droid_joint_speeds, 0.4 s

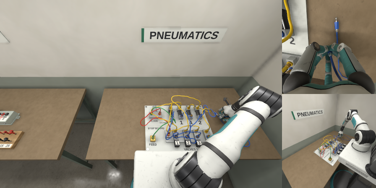R joints 51 64 71 10 46 77, 492 -480 70, 9 9 -99, -70 -70 -12, 9, tips 0 -8 143, 9 -2 145, 10 11 144, -10 10 144, -9 -3 145. Torso joints 842. Base. Camera 19 184 934, 64 0 -77, 0 -100 0

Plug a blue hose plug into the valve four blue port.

[0.00, -0.02, 0.01, 0.00, 0.00, 0.00, 1.00, 0.000, 0.000, 0.000, -0.002, -0.002, -0.002, -0.002, 0.003, -0.002, 0.004, 0.001, -0.002, 0.002, -0.003, -0.001, 0.000, 0.000, 0.000, 0.000]
